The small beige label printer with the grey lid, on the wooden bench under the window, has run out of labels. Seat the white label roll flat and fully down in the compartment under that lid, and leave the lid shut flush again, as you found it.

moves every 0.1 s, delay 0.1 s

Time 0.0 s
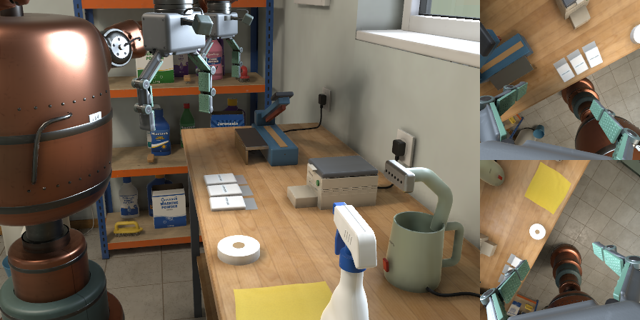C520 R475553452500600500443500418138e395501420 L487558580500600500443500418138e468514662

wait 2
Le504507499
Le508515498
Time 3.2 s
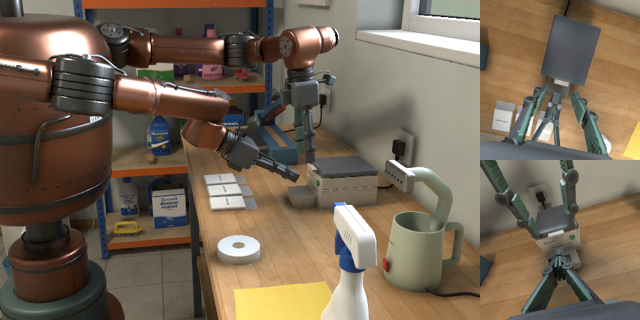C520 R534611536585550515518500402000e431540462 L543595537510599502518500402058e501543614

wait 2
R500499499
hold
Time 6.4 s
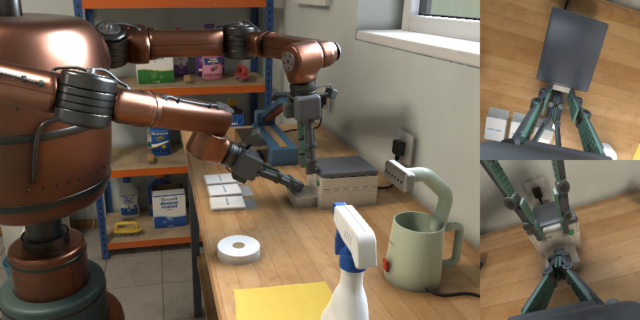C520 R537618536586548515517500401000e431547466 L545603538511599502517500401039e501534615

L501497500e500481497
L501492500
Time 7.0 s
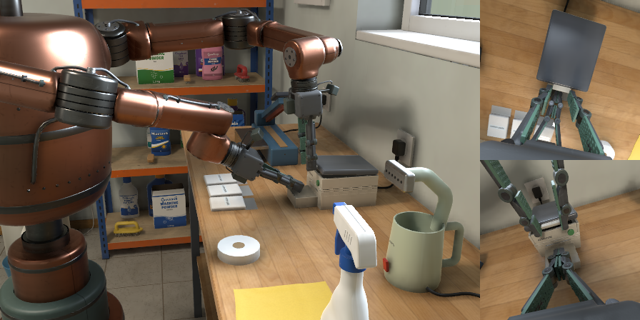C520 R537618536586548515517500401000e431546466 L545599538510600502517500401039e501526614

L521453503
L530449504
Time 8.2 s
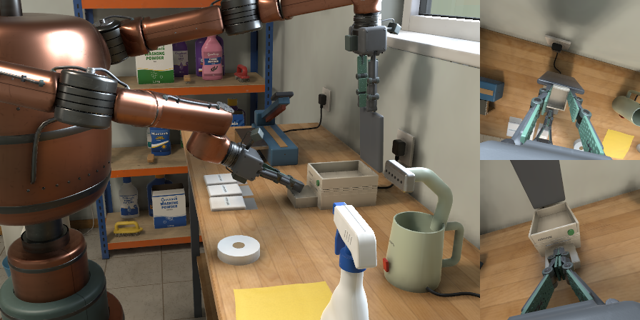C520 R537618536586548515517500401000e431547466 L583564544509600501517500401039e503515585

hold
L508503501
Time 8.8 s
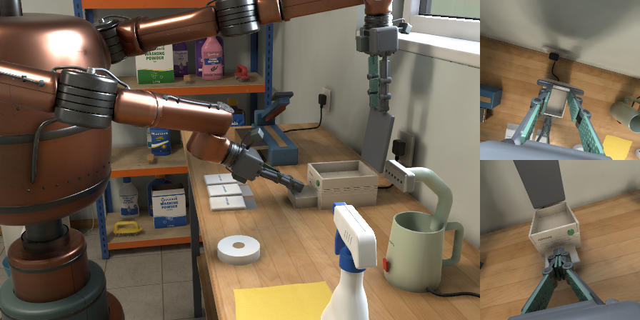C520 R537618536586548515517500401000e431547466 L589565545510599501517500401039e500515568

R499506499 L502502500501500500540
R497494499 L502502500501500500540
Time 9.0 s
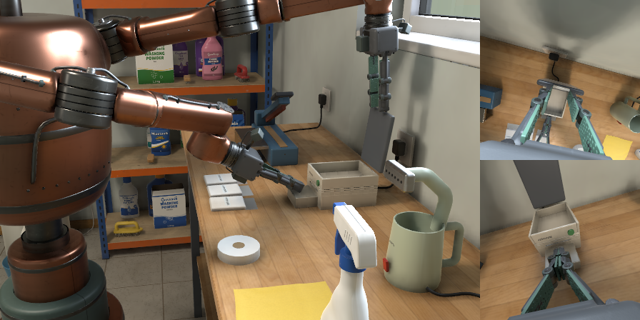C520 R537618536586548515517500401000e431547466 L589565545511599501517500401039e500515568

R493484495 L500501499500499500540e503500512
R484478487499500503500 L492497497500497500540e508499535
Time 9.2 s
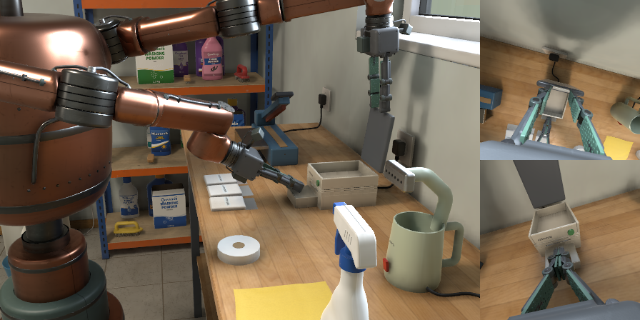C520 R537618536586550515517500401000e431546466 L590566545510599502517500401047e500515567

R476476480499500504500 L482494496500496501540e508501550
R469481473499500506500 L473496492500494501540e507501553
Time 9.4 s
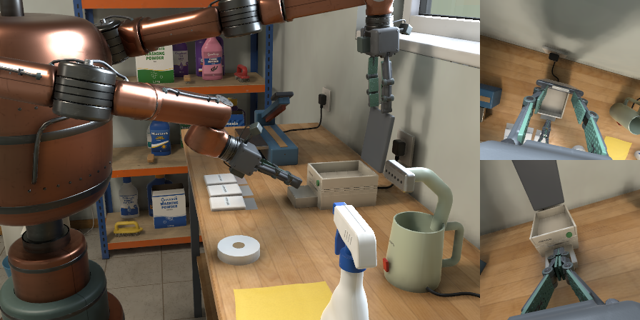C520 R535614534585551514517500401000e431542463 L588565545510599502518500402064e501515571

R462485465499500507500 L465503481499491501540e505504547
R455487457499500509500 L458513469499487501535e504509534
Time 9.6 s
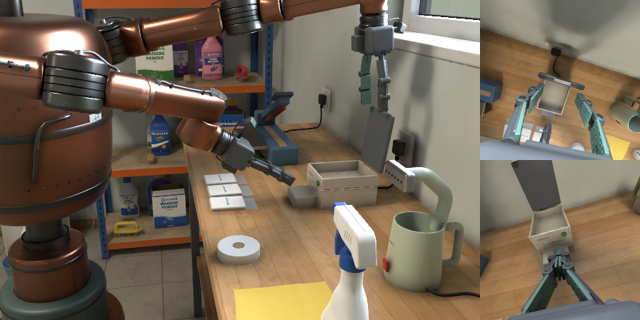C520 R531611531584553514517500401000e429538458 L585564544510599502521500402077e502515580

R449488453499500509500 L454523458498486502500
R447488451498500510540 L456530453498485502500
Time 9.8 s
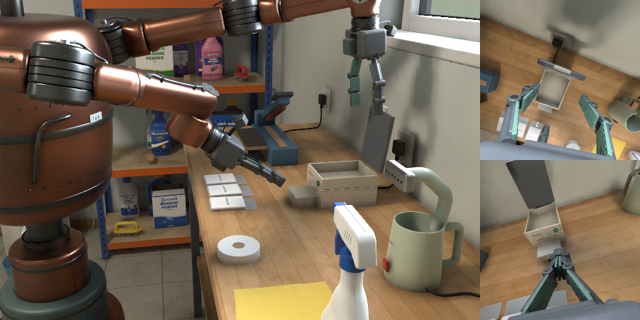C520 R522609522581557514517500401000e426533450 L577567538510599503529500404099e503516587

R447490451498500510540 L458534451498485502500
R447489451498500511540 L459535451499485502500
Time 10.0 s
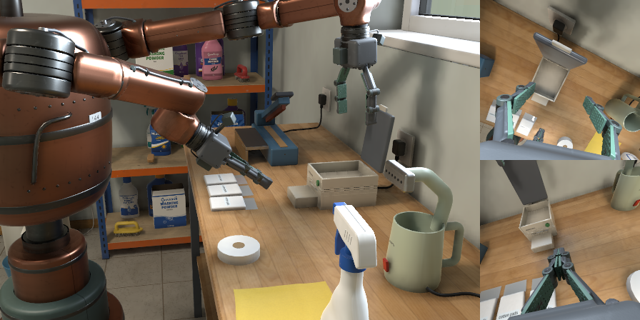C520 R513607514578562513517500401000e422527442 L570572530509600503537499407112e503518589

R446489451498500511540 L457534451499485502500
R446488451499500510540 L454532452499485502500
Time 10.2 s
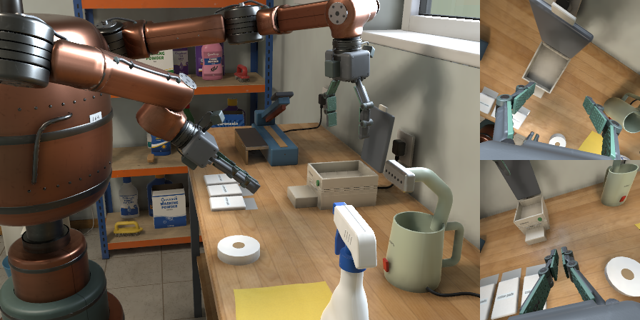C520 R505605506574566512517500401015e416521434 L564578522508600503546499411112e504521588

R446488451499499510540 L452530454498485502500
R446488452499499510540 L450530457498485502500
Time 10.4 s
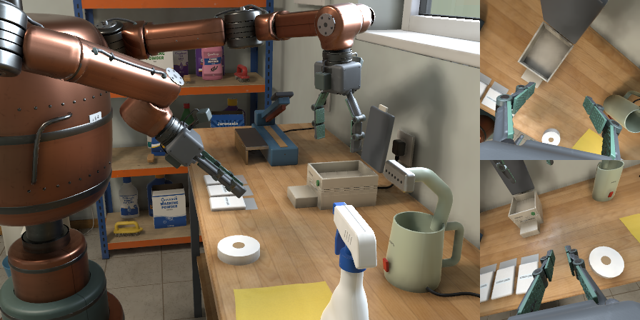C520 R496603497570570512517500401032e409515428 L556583514507600503553499415112e504524585

R446488452498500511540 L448528458498486502500
R446488452498500511534 L447527459498486502500
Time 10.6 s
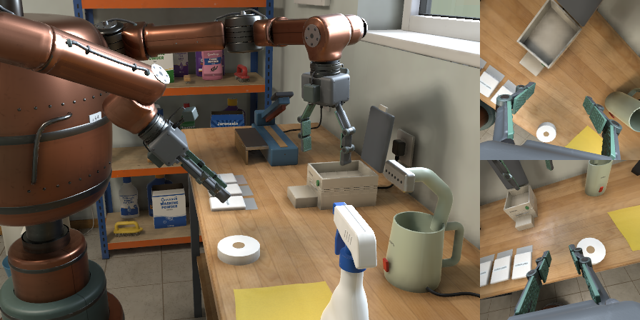C520 R487601489566574512518500402050e401510422 L548588506506600503560499420112e504527582

R446488452498500511500 L446526460499485502500
R447488451499500510500 L446526460499485502500
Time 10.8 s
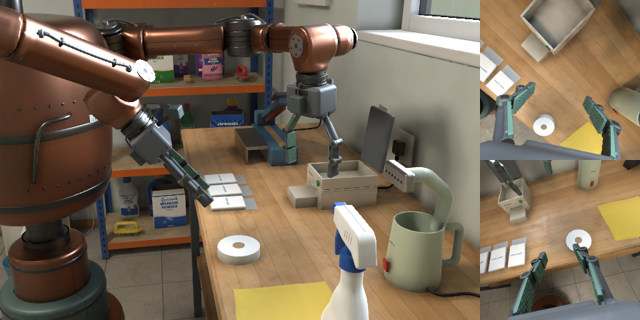C520 R479599481562578511517500402068e393504417 L539593500504600502567499426112e504529579

R448488453499500510500e440478480 L446526460499485502500
R451489456499500509500e441482483 L445527460498485502500
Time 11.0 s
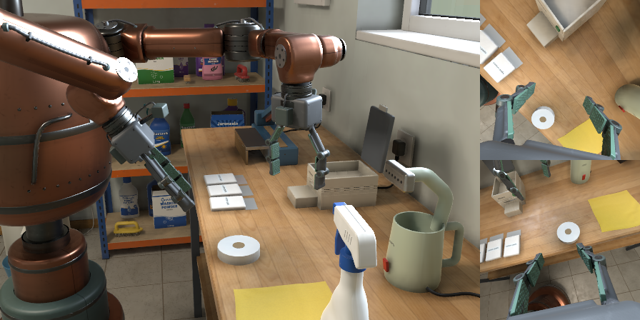C520 R470597473558581510517500402080e383500413 L530597493503600502573499432112e503531575

R460491465499500508500 L445527461498485502500
R471494475499500506500 L447528462498485502500
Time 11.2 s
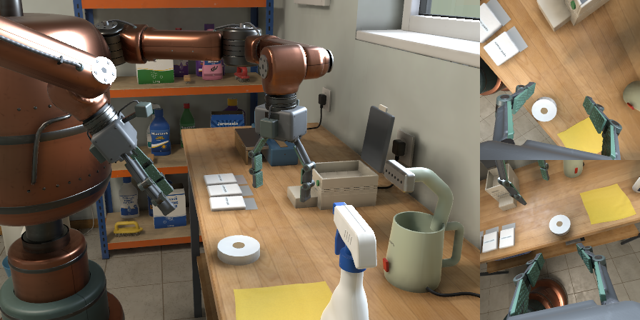C520 R462595466554584509517500402080e373497409 L521601486502600502579499438112e503534571

R483497486 L450529463499486501500
L455530467499487501500
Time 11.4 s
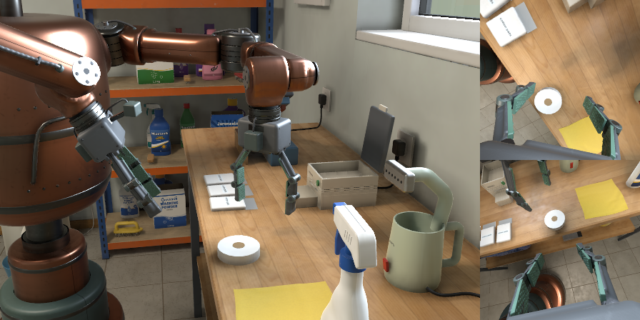C520 R457594462551586509517500402080e366495408 L512606479501600501584500446112e501537566

L465529474499489501500
L476524483499492501500
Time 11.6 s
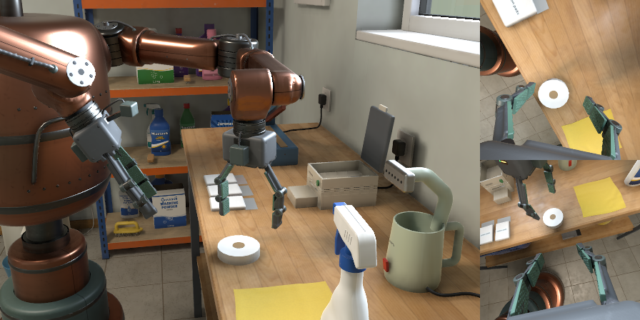C520 R456594461550586509518500402080e364495407 L505611473501600501588500452112e500540561

R500499500 L488515492499495501500
hold
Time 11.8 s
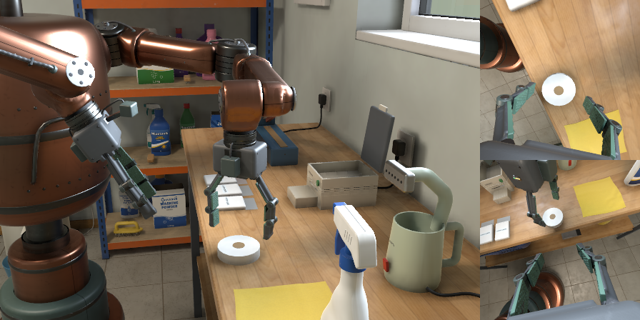C520 R456594461550586509517500402080e364495407 L501615471500600501590500456112e498542557

hold
hold
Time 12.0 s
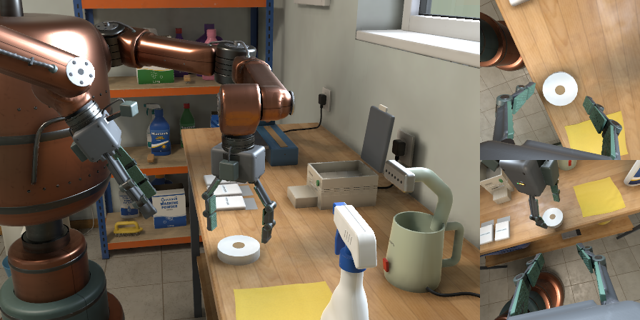C520 R456594461550586509517500402080e364495407 L501616470500600500590500457112e498544557

L500500500
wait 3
R500501501
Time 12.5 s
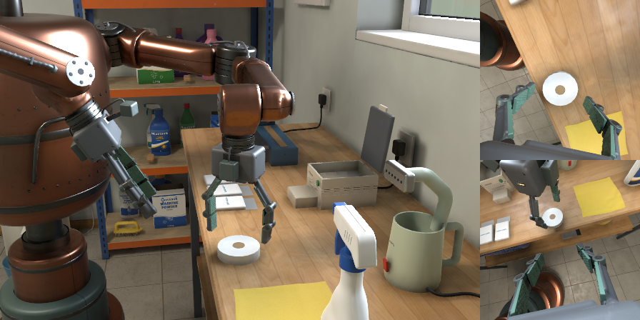C520 R456594460550586509517500402080e363495407 L501616470500600500590500457112e498544557

hold
hold
hold
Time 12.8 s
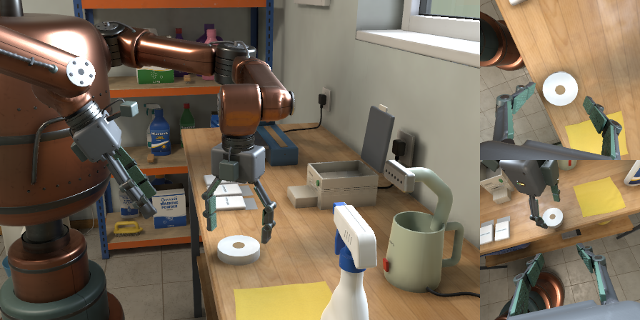C520 R456594461550586509517500402080e364495407 L501616470500600500590500457112e498544557

L501506501
L502513502500500500493
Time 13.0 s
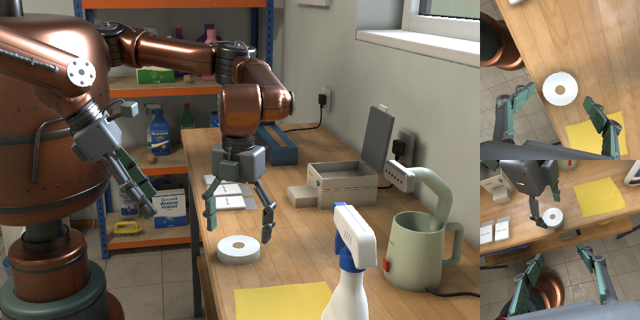C520 R456594461550586509517500402080e364495407 L501616470500600500590500457112e498544557

L502518502
L501518502
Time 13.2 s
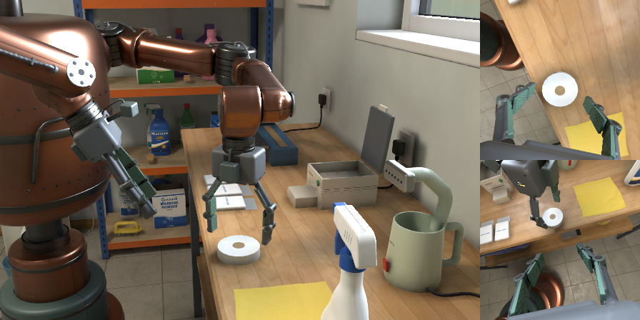C520 R456594461550586509517500402080e364495407 L501618470500600500590500457111e498545557

L500517501
L500515501500500500477
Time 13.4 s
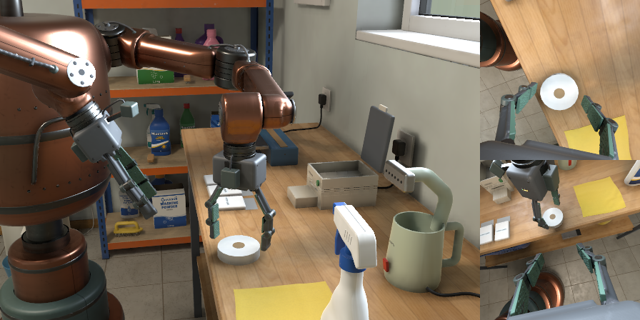C520 R456594461550586509517500402080e364495407 L501621471500600500590500457105e498546557

L500510500
L500505500
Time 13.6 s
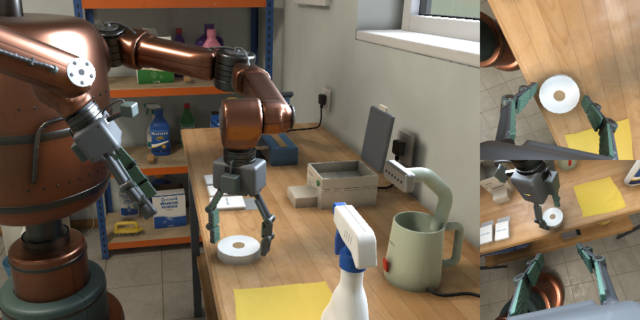C520 R456594461550586509517500402080e364495407 L501624471500600500590501457102e498548557

L500502500
hold
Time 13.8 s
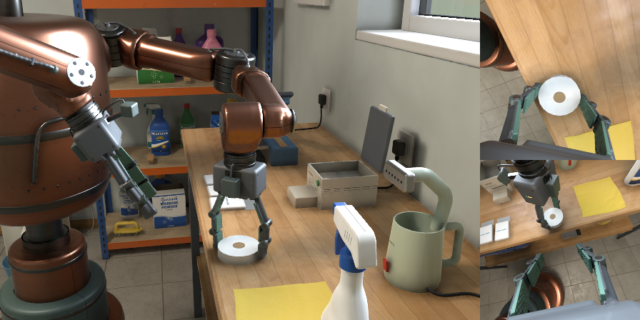C520 R456594461550586509517500402080e364495407 L501625471499600500590501457089e497548557

hold
L501489501
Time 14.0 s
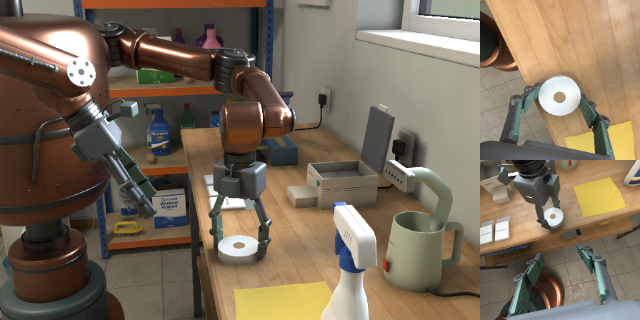C520 R456594461550586509517500402080e364495407 L501625471499600500590501457088e497548557

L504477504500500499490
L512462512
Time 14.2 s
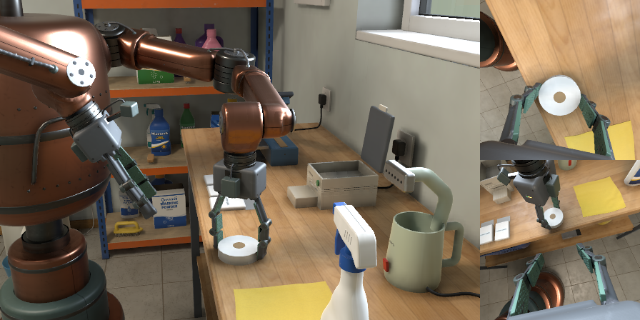C520 R456594461550586509517500402080e364495407 L501625471499600500590501457088e497548557

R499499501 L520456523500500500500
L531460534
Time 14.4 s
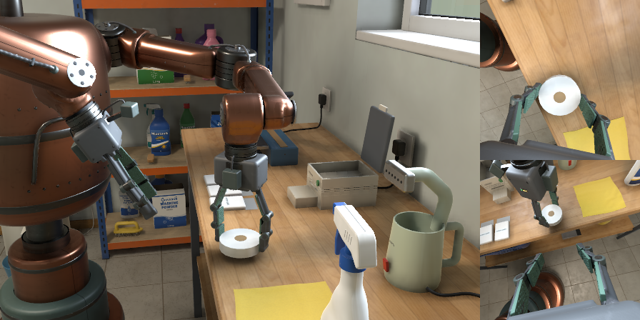C520 R456594461550586509517500402080e364495407 L503619472500600500590500457089e498545558

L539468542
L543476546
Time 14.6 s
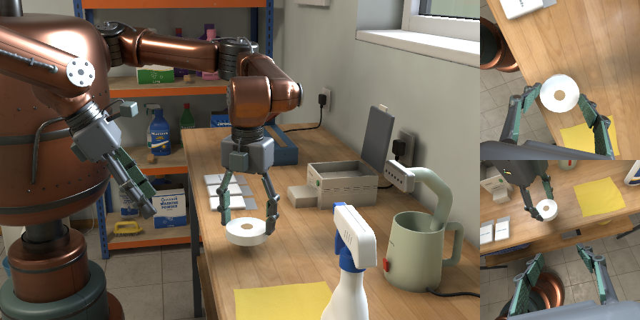C520 R456594461550586509517500402080e364495407 L507612477500600500590500457090e501541564

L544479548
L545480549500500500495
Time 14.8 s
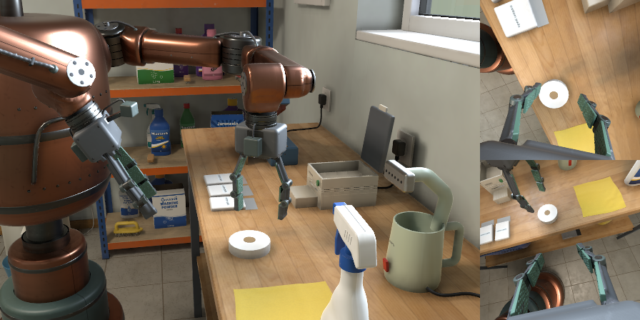C520 R456594461550586509517500402080e364495407 L514608485500600500590500457087e503538571

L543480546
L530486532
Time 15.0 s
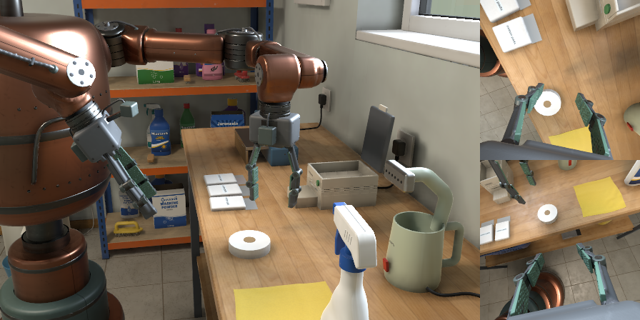C520 R456594461550586509517500402080e364495407 L521604493500600500590500457080e504536578

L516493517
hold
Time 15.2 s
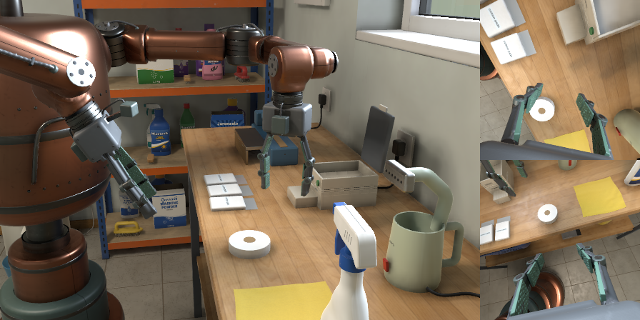C520 R456594461550586509517500402080e364495407 L528601500500600499590500457082e504535584

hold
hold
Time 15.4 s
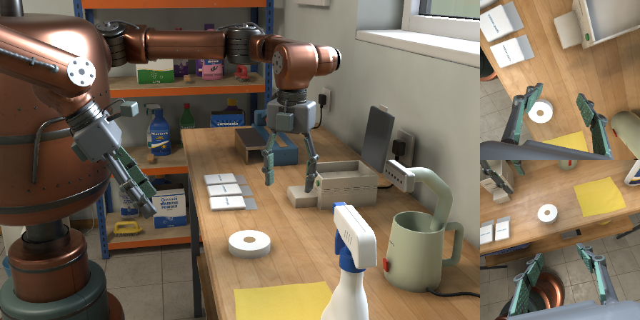C520 R456594461550586509517500402080e364495407 L529601501500600499590500457082e504535585

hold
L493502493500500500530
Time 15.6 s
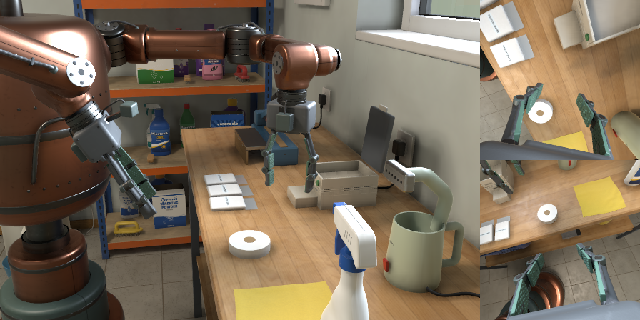C520 R456594461550586509517500402080e364495407 L529601501500600500590500457082e504535584

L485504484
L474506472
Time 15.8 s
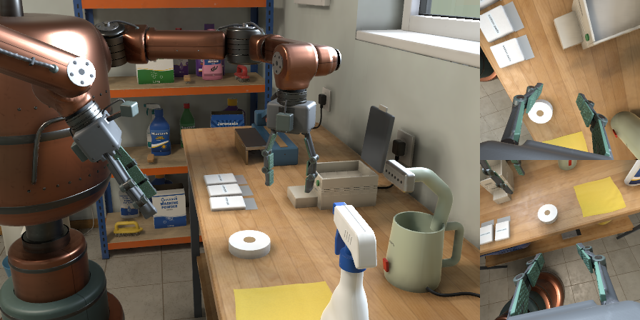C520 R456594461550586509517500402080e364495407 L529601501500600500590500457083e504535584

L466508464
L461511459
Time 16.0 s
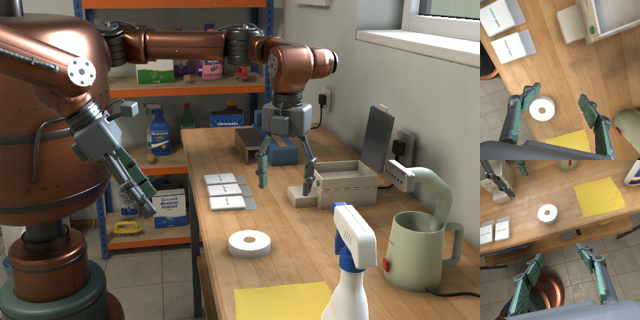C520 R456594461550586509517500402080e364495407 L525602497500600500590500457095e504535581

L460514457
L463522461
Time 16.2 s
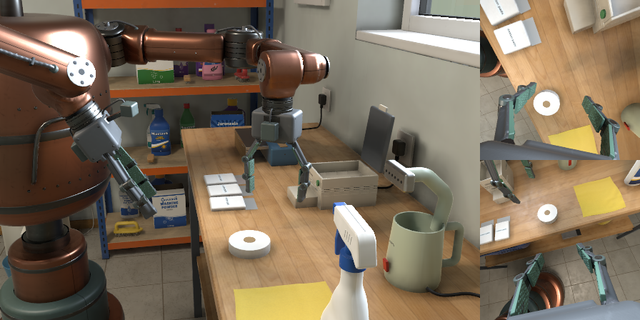C520 R456594461550586509517500402080e364495407 L521603492500600500590500457108e503536575

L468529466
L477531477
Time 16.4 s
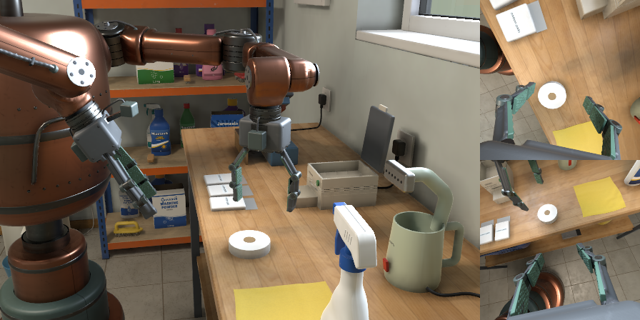C520 R456594461550586509517500402080e364495407 L513607483500600500590500457112e502538569

L485526486
L493516493
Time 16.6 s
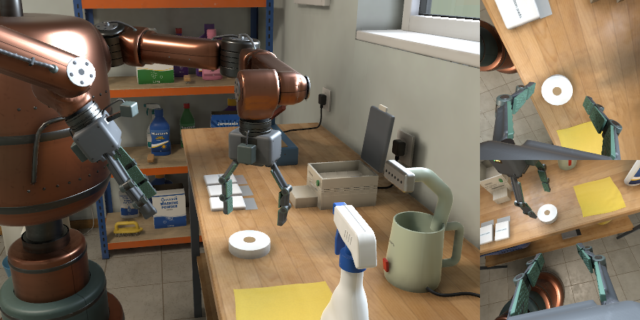C520 R456594461550586509517500402080e364495407 L508612478500600500590500457112e501541564

hold
hold
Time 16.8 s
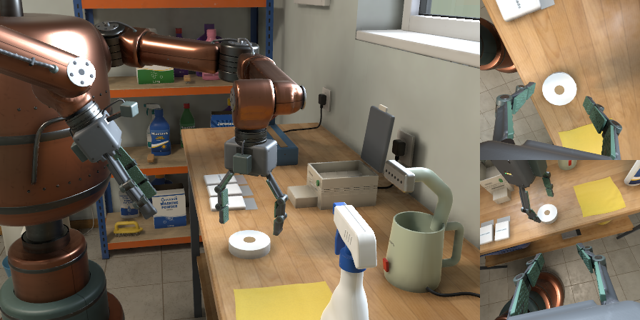C520 R456594461550586509517500402080e364495407 L507616476500600500590500457112e500543563

hold
hold
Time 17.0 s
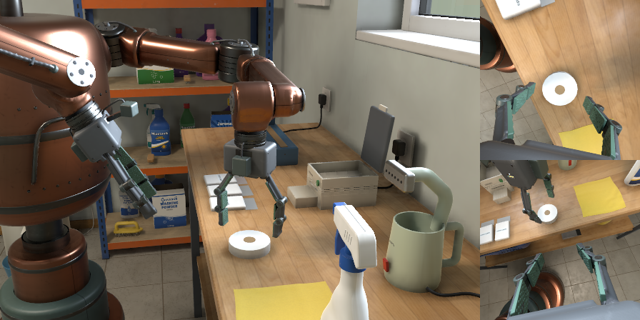C520 R456594461550586509517500402080e364495407 L506616476500600500590500457112e500543563

L500506501
L501513501500500500493
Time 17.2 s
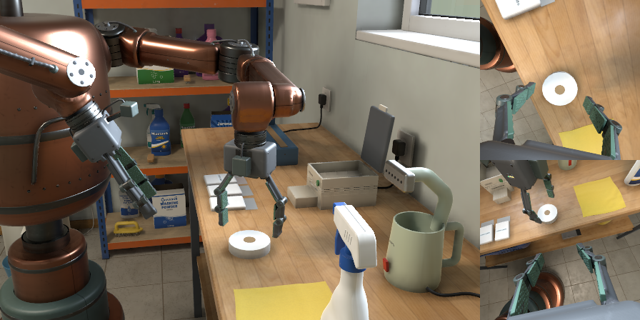C520 R456594461550586509517500402080e364495407 L507616476500600500590500457112e500543563

L501518501
L501518501
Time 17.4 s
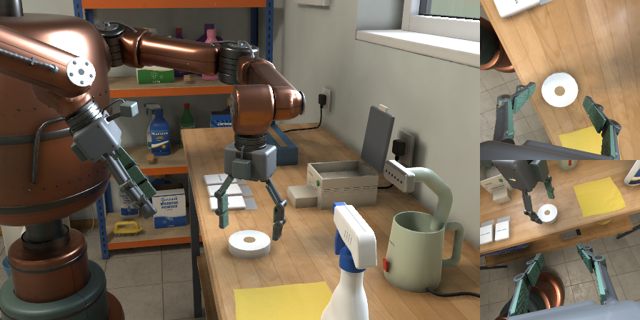C520 R456594461550586509517500402080e364495407 L507618476500600500590500457111e500544563

L500516501
L500514501500500500477
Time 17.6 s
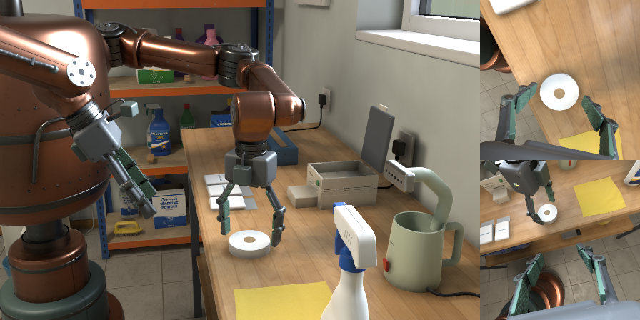C520 R456594461550586509517500402080e364495407 L507621476500600500590500457105e500546562

L500510501
L500506500
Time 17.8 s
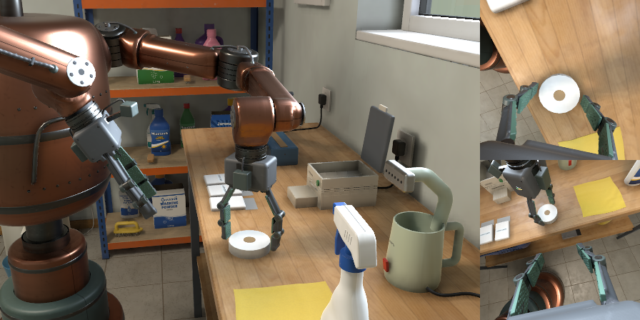C520 R456594461550586509517500402080e364495407 L507624476500600500590500457098e500547562

hold
L500501500
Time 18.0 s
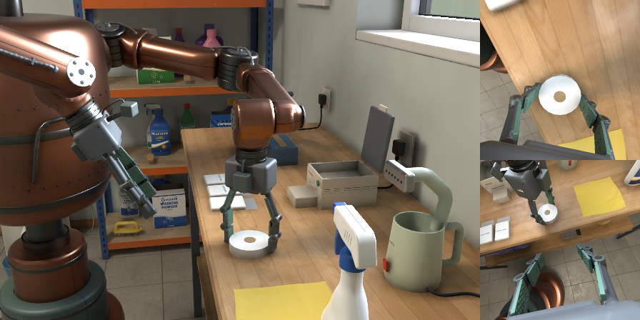C520 R456594461550586509517500402080e364495407 L507625477499600500590500457089e499548562

hold
hold
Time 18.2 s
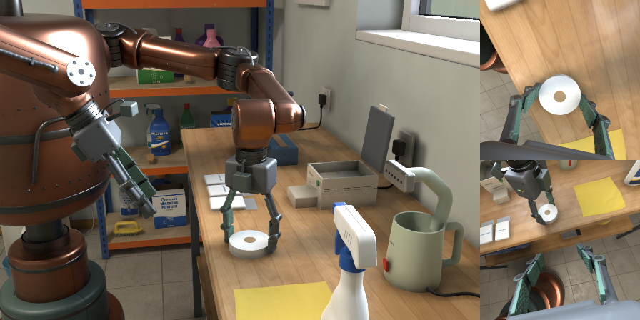C520 R456594461550586509517500402080e364495407 L507625476499600500590500457088e499548562

L501489502500500499490
L504476505
L512460513
